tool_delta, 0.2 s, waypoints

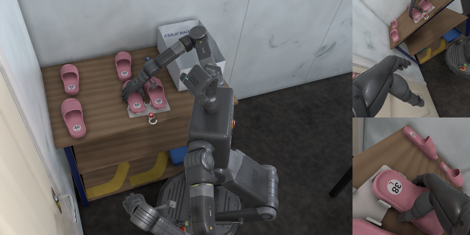R -158 1469 1315, 0 100 0, -95 0 -32, 84, tips 17 -5 125, 21 92 126, 4 95 125, -13 96 122, -28 99 105. L -71 1272 563, 1 100 -2, 39 -2 -92, 96, tips 15 11 123, 21 -105 125, 4 -104 125, -13 -105 121, -28 -103 103. Base. Camera 1487, 4 78 63, 100 -5 0

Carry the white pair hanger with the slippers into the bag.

R500501491501501500486t498531501i499485501m500492500r500495501l501499500 L499500500498500500500t500501500i500500500m500500500r500500500l500500500 B500500501
